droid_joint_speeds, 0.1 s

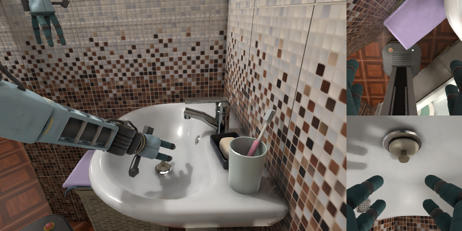R joints -27 86 -15 104 -4 -4 -10, 476 -415 786, 75 20 -64, -25 97 0, 52, tips 19 -34 131, 19 34 131, -19 34 131, -19 -34 131. L joints 151 7 -117 98 150 -75 157, 347 -28 1120, 0 0 -100, 0 -100 0, 112, tips 19 66 131, 19 -66 131, -19 -66 131, -19 66 131. Torso joints 672. Camera 116 -866 1186, 61 66 -44, 71 -70 -5

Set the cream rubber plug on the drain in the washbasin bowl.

[-2.08, 0.02, 2.13, 0.19, 0.58, -0.10, -0.53, 0.53, 0.000, 0.000, 0.000, 0.000, 0.000, 0.000, 0.000, 0.000, 0.000, 0.000, 0.000, 0.000, 0.00, 0.00, 0.00, 0.00, 0.00, 0.00, 0.00, 0.00, 0.000, 0.000, 0.000, 0.000, 0.000, 0.000, 0.000, 0.000, 0.000, 0.000, 0.000, 0.000, 0.000]
